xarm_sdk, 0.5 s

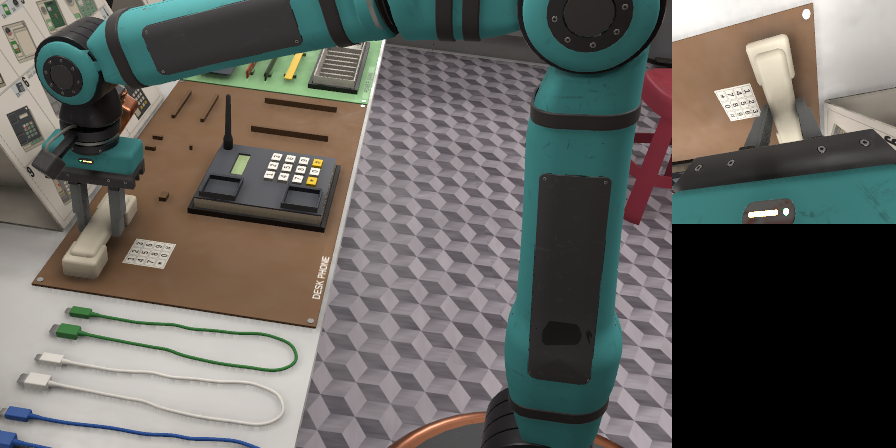R 658 111 30, 0 0 -100, 94 35 0, 33. Camera 49 745 635, 33 -75 -57, -89 -45 8
arm.set_servo_cartesian([658.1, 111.3, 30.0, 179.9, 0.0, 110.4])
arm.set_gripper_position(258)

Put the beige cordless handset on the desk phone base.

arm.set_servo_cartesian([655.9, 108.3, 42.4, 180.2, 0.0, 108.7])
arm.set_gripper_position(181)
